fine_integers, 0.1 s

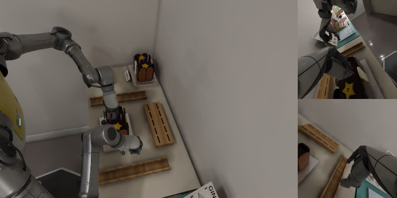R 509 -199 189, 0 0 -100, 98 -21 0, 38, tips 12 13 134, 16 88 135, 7 47 80, -11 43 71. L 487 40 176, -3 0 -100, 1 100 0, 0, tips 17 -43 135, 26 -57 136, 7 -56 135, -11 -45 65. Base. Camera 314 -623 1105, 34 56 -75, 90 -44 8
50856,-19864,18878,24394,19783,50,3802,1247,1342,13419,1622,8828,13512,699,4700,8026,-1098,4347,7100,48651,4031,17595,-173,-31154,-55,0,1717,-4252,13469,2580,-5739,13553,691,-5639,13492,-1063,-4461,6459,0,0,0

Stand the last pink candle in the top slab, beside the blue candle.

50860,-19857,18883,24391,19781,45,3800,1268,1332,13416,1628,8880,13512,617,4700,7983,-1100,4367,7105,48634,4061,16918,-173,-31153,-58,0,1712,-4796,13318,2481,-5382,13427,677,-5417,13389,-1064,-4463,6451,-9,-11,-3
